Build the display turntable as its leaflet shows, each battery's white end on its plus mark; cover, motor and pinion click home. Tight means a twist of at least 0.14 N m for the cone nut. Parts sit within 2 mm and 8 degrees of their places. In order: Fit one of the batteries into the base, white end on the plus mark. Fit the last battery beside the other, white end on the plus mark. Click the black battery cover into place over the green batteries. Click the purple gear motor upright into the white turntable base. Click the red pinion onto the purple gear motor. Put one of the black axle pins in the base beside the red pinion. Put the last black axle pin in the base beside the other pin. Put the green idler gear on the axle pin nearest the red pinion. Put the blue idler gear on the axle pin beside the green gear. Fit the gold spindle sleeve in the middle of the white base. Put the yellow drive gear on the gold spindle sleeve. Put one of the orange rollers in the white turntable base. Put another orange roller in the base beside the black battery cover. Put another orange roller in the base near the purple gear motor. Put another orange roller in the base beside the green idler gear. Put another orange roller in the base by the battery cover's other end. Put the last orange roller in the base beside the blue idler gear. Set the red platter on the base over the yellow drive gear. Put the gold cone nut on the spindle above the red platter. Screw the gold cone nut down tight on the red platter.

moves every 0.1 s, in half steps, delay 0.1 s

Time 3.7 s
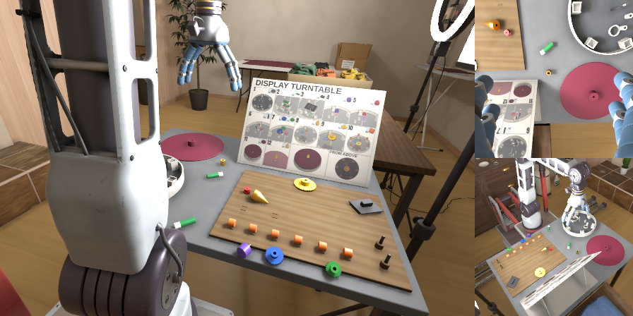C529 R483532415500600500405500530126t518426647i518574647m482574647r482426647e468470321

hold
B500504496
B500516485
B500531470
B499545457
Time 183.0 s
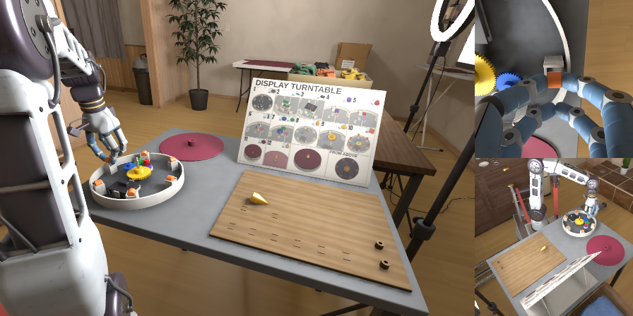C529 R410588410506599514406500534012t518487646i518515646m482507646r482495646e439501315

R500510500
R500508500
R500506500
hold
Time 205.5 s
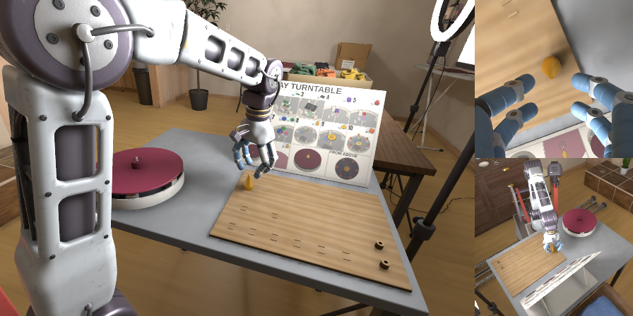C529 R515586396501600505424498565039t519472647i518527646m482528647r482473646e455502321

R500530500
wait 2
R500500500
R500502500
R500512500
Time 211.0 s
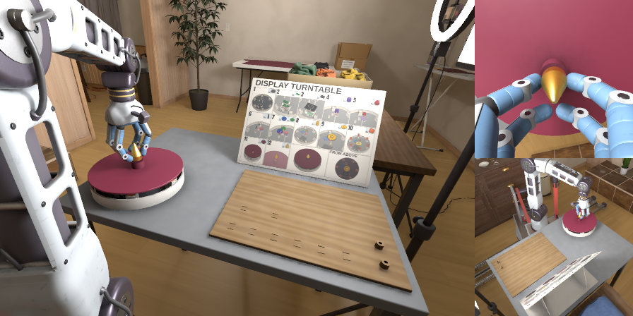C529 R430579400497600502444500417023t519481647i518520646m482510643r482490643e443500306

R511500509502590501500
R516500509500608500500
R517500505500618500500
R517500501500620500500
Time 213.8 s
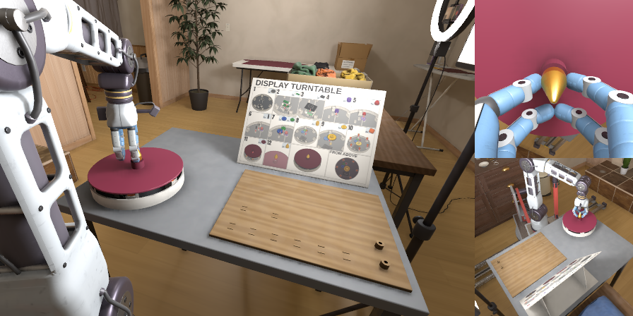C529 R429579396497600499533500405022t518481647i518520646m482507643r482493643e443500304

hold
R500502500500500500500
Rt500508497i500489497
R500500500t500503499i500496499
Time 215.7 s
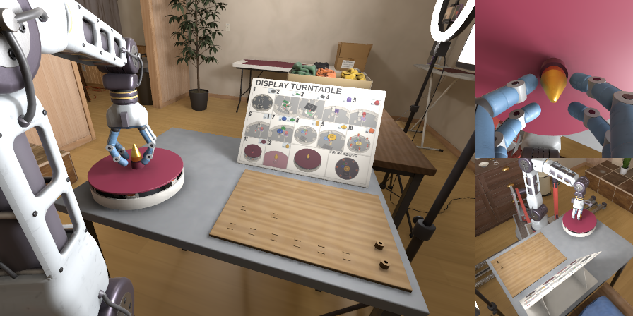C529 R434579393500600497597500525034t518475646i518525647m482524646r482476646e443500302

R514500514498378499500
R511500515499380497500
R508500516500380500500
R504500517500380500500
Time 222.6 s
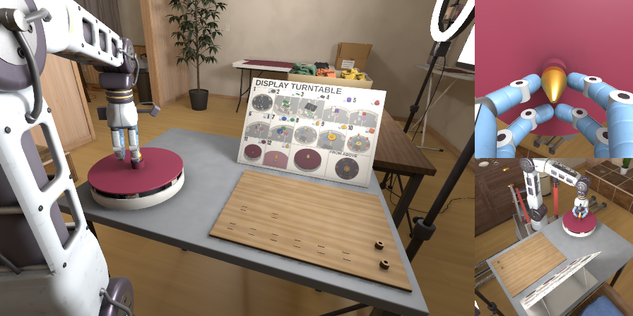C529 R429579396496600499533500406026t518479647i518522647m482508642r482492642e443500304

R504500491500442500500t500495500i500505499m500509502r500491502
R509500489500410500500t500496500m500512503r500488503
R512500488500390500500t500499500i500502500m500511503r500489503
R515500489500382500500m500508502r500492502
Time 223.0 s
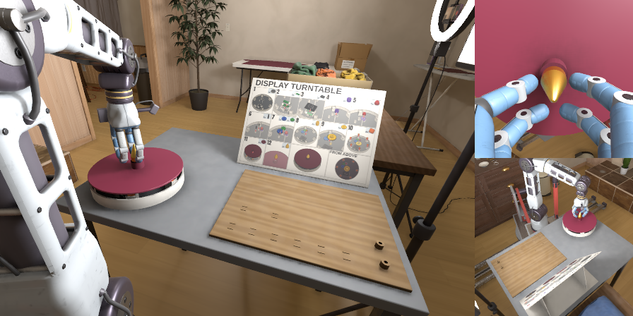C529 R430579395497600498567500426034t518475646i518525646m482516644r482484644e443500303

R518500492500380500500i500499501m500505502r500495502
R518500499501380498500i500499500
R517500501501380498500i500499500m500502501
R517500505500378500500
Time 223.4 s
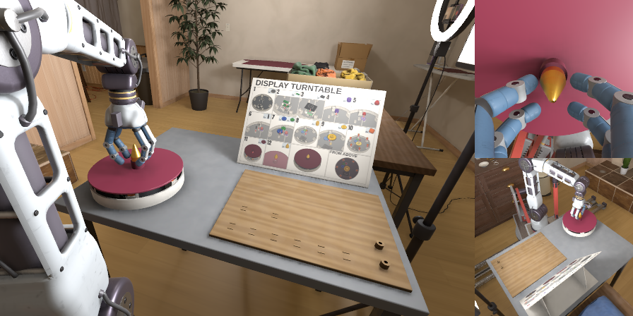C529 R433579393499600496600501492034t518476646i518526647m482523646r482476646e443500302

R518500510500378500500
R514500512500380500500
R511500515498380499500
R506500518498380499500
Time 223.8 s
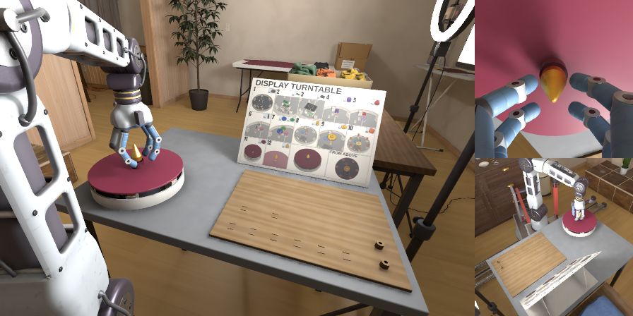C529 R437579394502600498568500573033t518476646i518525647m482524647r482475647e443500302

R503502519500380500500
R499500517500380500500
R495500517500378500500
R490500518500378500500
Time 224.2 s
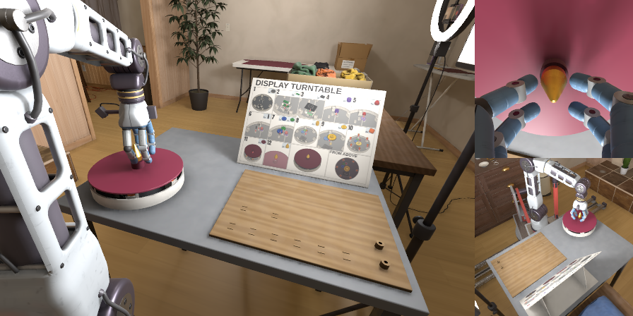C529 R438579399503600500476501597033t518476646i518525647m482525647r482475647e443500305

R488500514500380500500
R485500509500380500500
R484500506500380500500
R481500503500380500500
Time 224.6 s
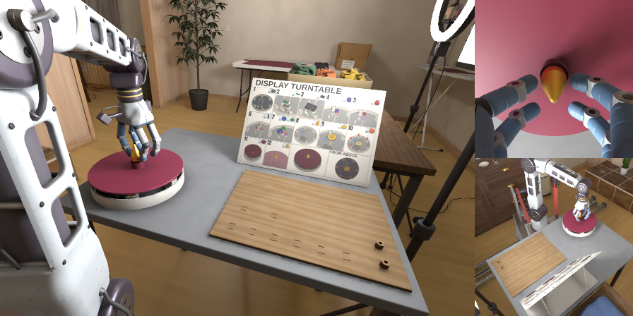C529 R435579402502600503410500543033t518476646i518525647m482525647r482475647e443500306

R480500500500380500500
R482502497500380500500
R484502491500378500500
R486500488500378500500
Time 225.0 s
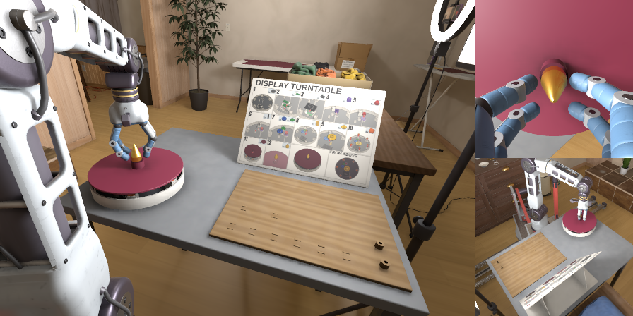C529 R431579402499600503410500457033t518476646i518525647m482525647r482475647e443500307

R488500486500382500500
R493500486500400500500
R496500488500422500500
R499500493500456500500
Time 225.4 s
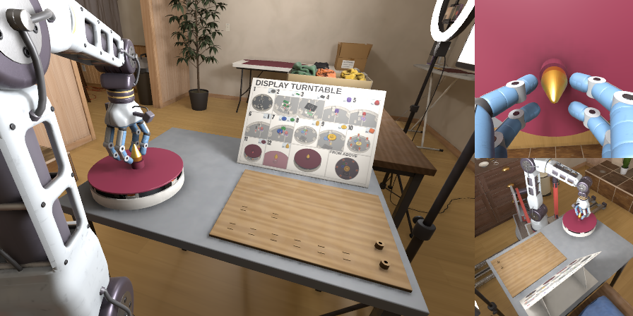C529 R429579399497600501471500404033t518476646i518525647m482525647r482475647e443500305

hold
R500500500500498500500
hold
Ri500498500m500498500r500502500
Rt500504501i500495500m500495500r500505500
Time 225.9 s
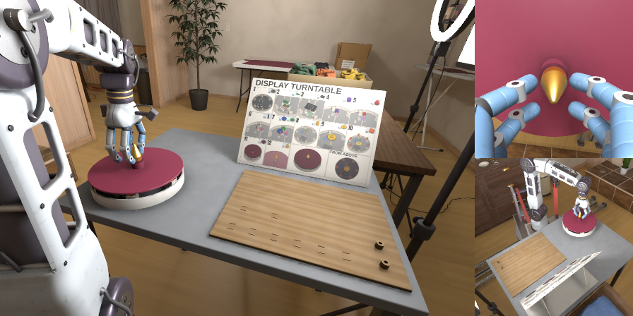C529 R429579398497600500491500400033t518476646i518525647m482525647r482475647e443500305

Rt500508501i500492500m500491500r500509500
Rt500510500i500490500m500489500r500511500
Rt500505500i500501500m500495500r500505500
Rt500500499i500501499m500495500r500505500
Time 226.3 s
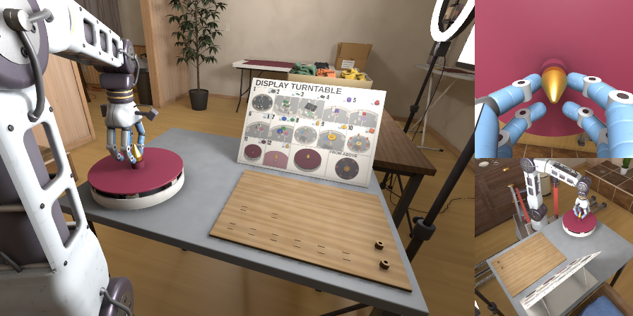C529 R429579398497600500491500400024t518481647i518521647m482517647r482483647e443500305

R500500500t500505498i500493497m500497498r500503498
Rt500509497i500486496m500492496r500508496
R500500500500504500500t500512496i500483495m500489495r500511495
R500500504500530500500
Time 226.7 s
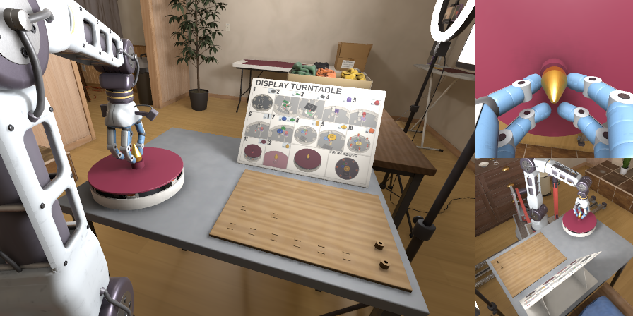C529 R429579398497600500490500400023t518481647i518521647m482510644r482490644e443500305

R502500510500560500500r500505498
R507500514500590500500
R509500515500610500500
R514500512500618500500
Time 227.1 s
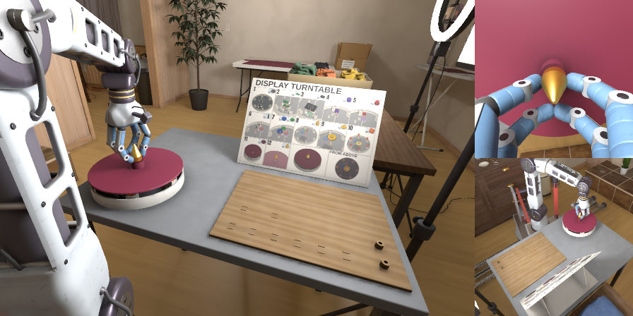C529 R430579400497600502443500418022t518482647i518520647m482506643r482494643e443500306

R515500511502620501500
R517500507500620500500
R518500503500620500500
R518500499500620500500
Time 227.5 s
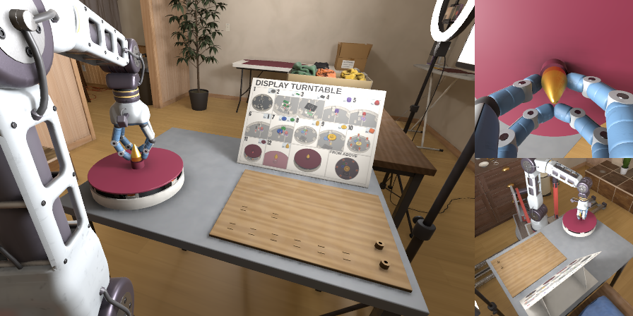C529 R433579402500600503400500491022t518482647i518520647m482506643r482494643e443500307

R518500494500622500500
R516500492500622500500
R514500488500620500500
R511500485500620500500
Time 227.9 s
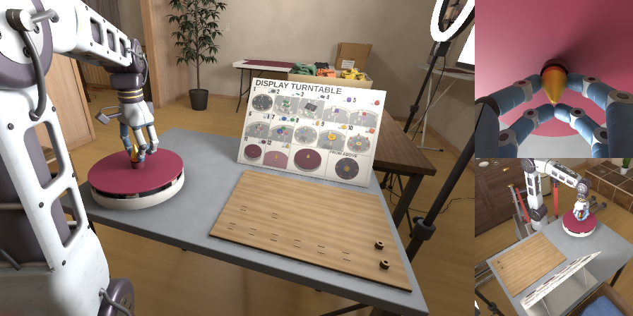C529 R437579401503600502430500572022t518482647i518520647m482506643r482494643e443500306

R507500483500622500500
R503500482500622500500
R499500482500620500500
R494500482500620500500
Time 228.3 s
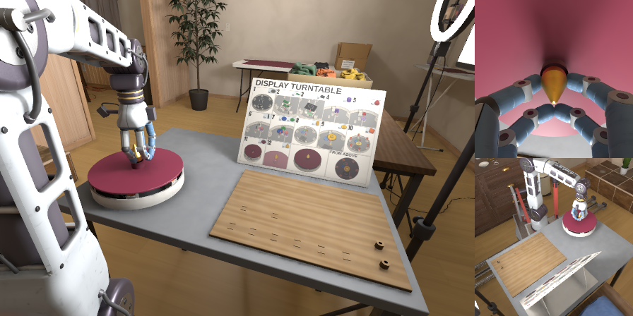C529 R438579397503600499501501600022t518481647i518520647m482506643r482494643e443500304

R492500484500620500500
R488500486500622500500
R485500489500622500500
R483500493500620500500
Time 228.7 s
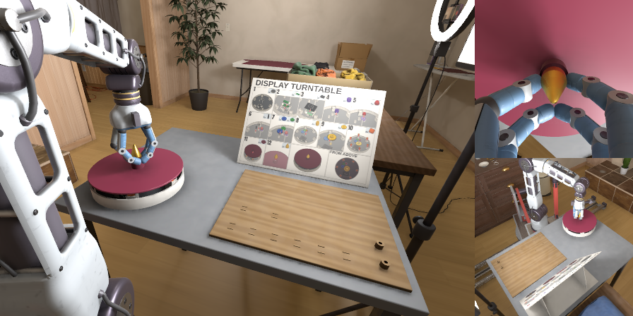C529 R436580394501600497584501553022t518481647i518519647m482506643r482494643e443500303

R482500497500620500500
R482500501500622500500
R482500506500622500500
R484500508500620500500
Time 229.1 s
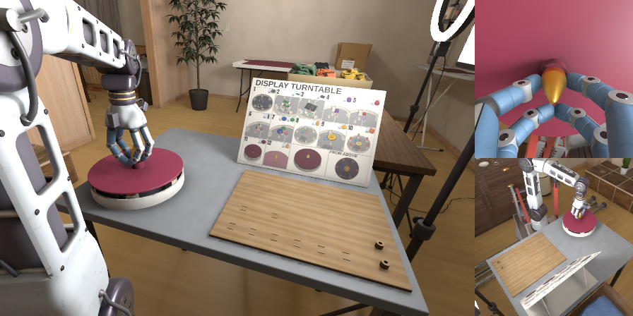C529 R432580393499600496598500479022t518481647i518519647m482506643r482494643e443500302

R486500512502618501500
R490500513500602500500
R494500510500578500500
R497500507500544500500
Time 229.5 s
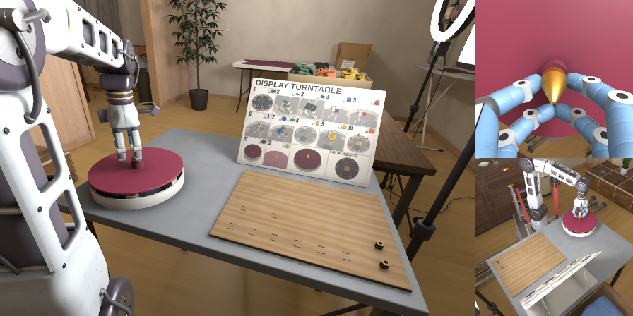C529 R429580396497600498544500410022t518481647i518520647m482506643r482494643e443500303

R499500502500516500500
hold
hold
Rt501509497i499489497m500497499r500503499
R500498500t500503499i500496499m500499500r500501500
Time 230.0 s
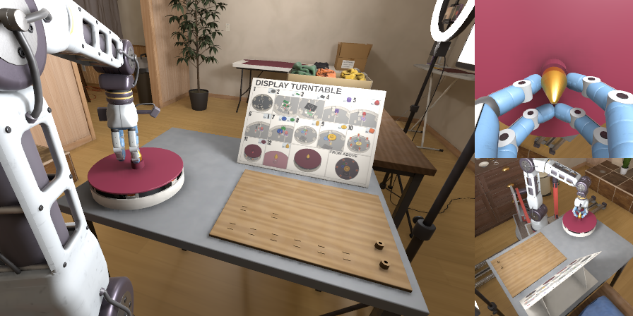C529 R429580396497600499532500405022t518481647i518520647m482506643r482494643e443500304

Rt500499500i500501500m500501500r500499500
hold
Rt500499500m500501500r500499500
R500500500500496500500t500499500i500501500m500501500r500499500
R502500496500472500500t500497500i500503500m500503500r500497500
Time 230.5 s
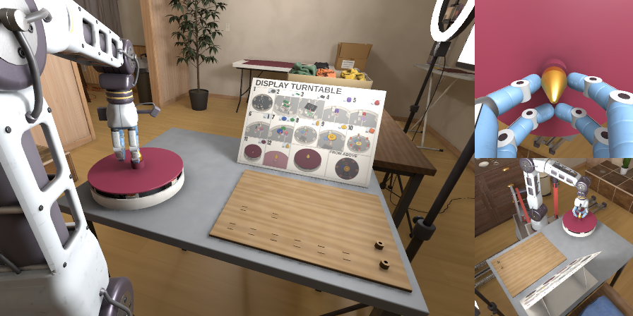C529 R429579396497600499533500406026t518479647i518522647m482508644r482492643e443500304

R504500491500440500500t500494499i500507499m500511501r500489501
R509500489500410500500t500496499m500514502r500486502
R514500488500390500500i500503500m500513503r500487503
R515500489500382500500t501500500i500499500
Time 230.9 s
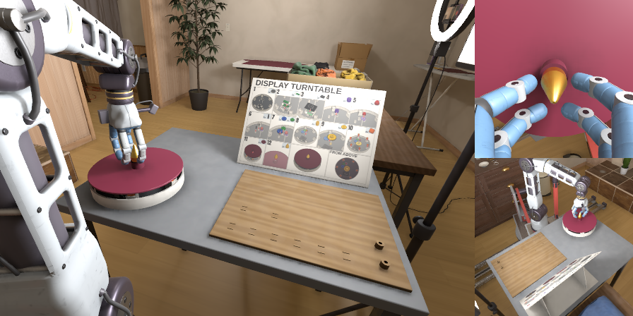C529 R430579394497600497574500433037t518474646i518527646m482518645r482482645e443500303

R516500492500380500500i500497500m500504501r500496501
R519500497500380500500m500502500
R519500501501380498500r500498500
R517500505501380498500m500501500
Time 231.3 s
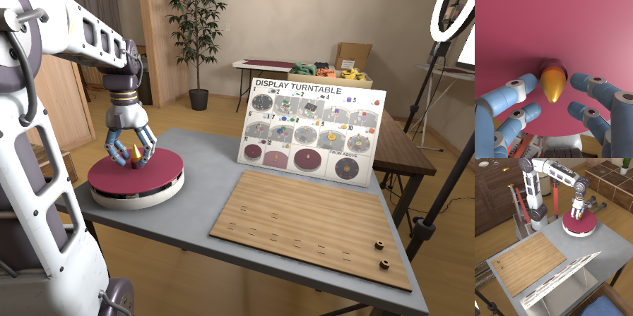C529 R433579393500600496600501504035t519475647i518526646m482524646r482476646e443500302

R516500509500380500500
R514500514500378500500
R511500515500378500500
R506500516498380499500
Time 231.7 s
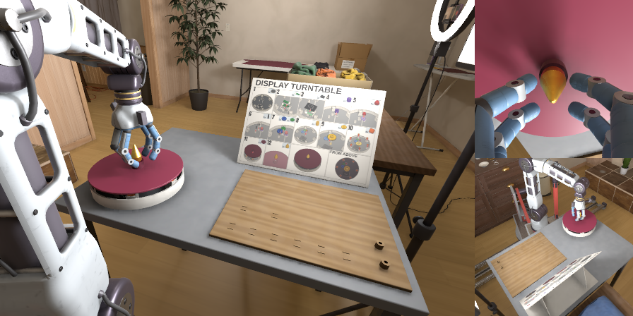C529 R437579395503600498551500586034t519475647i518525646m482524646r482475646e443500303

R503500519498380499500
R499500519500380500500
R495500517500380500500
R491500516500378500500
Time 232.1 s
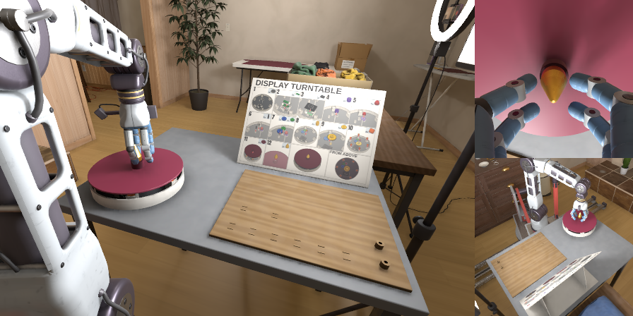C529 R438579399503600501466500594034t519475647i518525646m482524646r482475646e443500305

R488500514500378500500
R485500511500380500500
R484500508500380500500
R483500504500380500500
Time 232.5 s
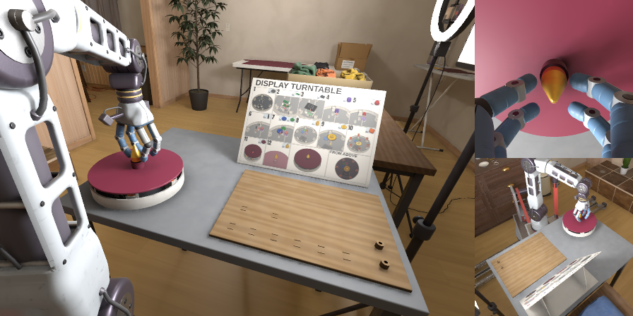C529 R435579402502600503409500542034t519475647i518525646m482524646r482475646e443500307

R483502499500380500500
R481502494500380500500
R482500490500378500500
R486500488500378500500
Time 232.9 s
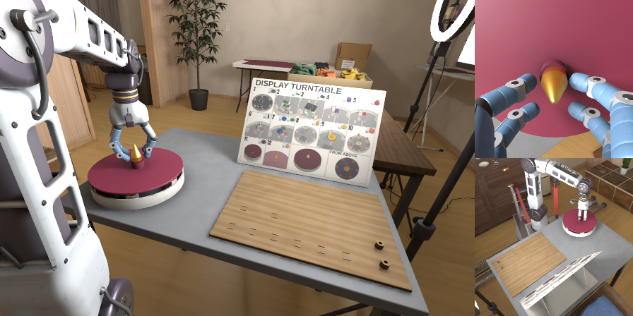C529 R431580402498600503415500447034t519475647i518525646m482524646r482475646e443500307

R490500487500384500500
R493500486500400500500
R496500490500422500500
R499500493500456500500
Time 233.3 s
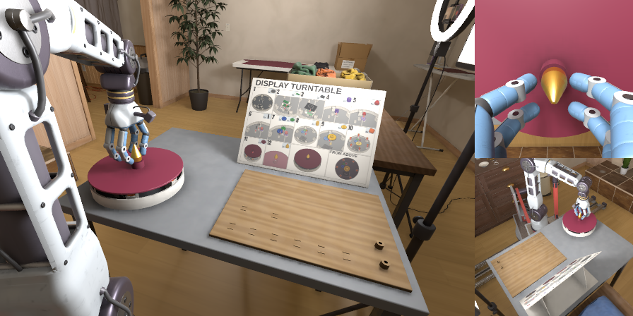C529 R429580399497600501478500402034t519475647i518525646m482524646r482475646e443500305

R499500497500484500500
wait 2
Rt500502500i500499500m500499500r500501500
Rt500505500i500495500m500495500r500505500
Rt500508500i500492500m500492500r500508500
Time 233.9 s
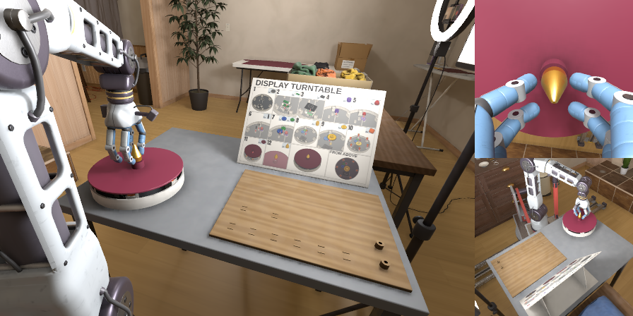C529 R429580398497600500491500400034t519475647i518525646m482524646r482475646e443500305

Rt500510500i500489500m500489500r500511500
Rt500501500i500498500m500499500r500501500
Rt500503498i500494497m500497498r500503498
Rt500506496i500489495m500494496r500506496
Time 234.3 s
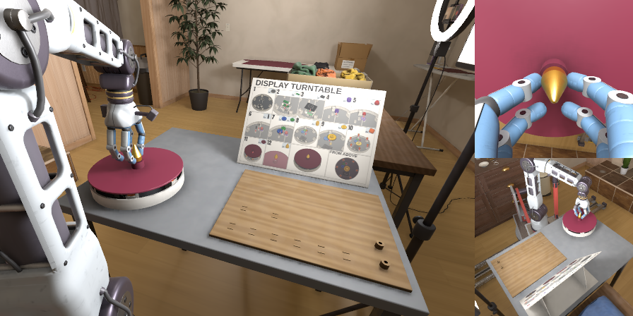C529 R429580398497600500491500400024t519481648i518521648m482516646r482484646e443500305

Rt500508496i500487495m500492496r500509496
R502500501500504500500t500510497i500486495m500491497r500509497
R502498505500530500500m500495499r500505499
R502498510500560500500
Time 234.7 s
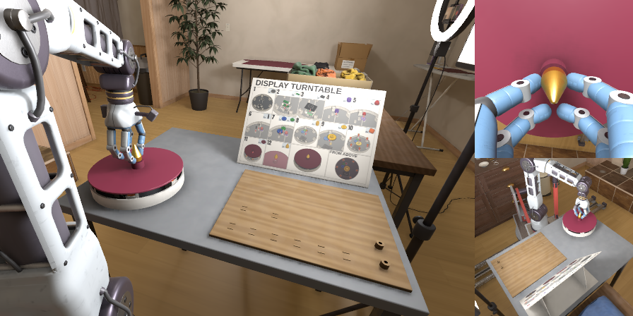C529 R429580398497600500490500401023t519481646i518520646m482509642r482490643e443500305

R505498513500588500500
R509498515500608500500
R514500512500618500500
R517500511500622500500
